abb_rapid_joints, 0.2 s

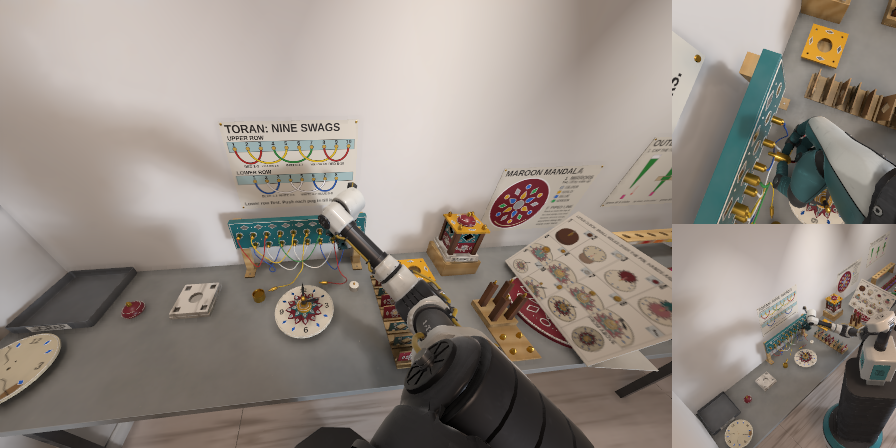R joints 22 44 97 35 -101 146, 506 -499 209, 71 23 -67, -46 -57 -68, 2, tips 18 34 106, 19 57 108, 6 45 63, -10 43 56, -22 42 51. Torso joints 417. Base. Head -45 35. Camera 56 -68 717, 58 -58 -58, -71 -71 0
MoveAbsJ [22.2,44.1,97.0,35.3,-100.7,146.4], vmax, fine, tool0;
g_MoveTo 2.2;
Set_thumb [17.9,33.8,106.4];
Set_index [18.8,57.4,107.5];
Set_middle [6.5,44.7,63.4];
Set_ring [-10.3,42.8,56.0];
Set_little [-22.1,42.0,51.1];
Set_torso [417.5];
Set_base [0.0,0.0,0.0];
Set_head [-44.9,35.0];

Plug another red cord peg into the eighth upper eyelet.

MoveAbsJ [25.6,42.5,92.7,34.1,-101.9,144.5], vmax, fine, tool0;
g_MoveTo 0.0;
Set_thumb [18.3,38.1,104.9];
Set_index [19.4,52.3,104.8];
Set_middle [6.5,44.7,63.5];
Set_ring [-10.4,43.0,55.7];
Set_little [-21.7,42.0,51.2];
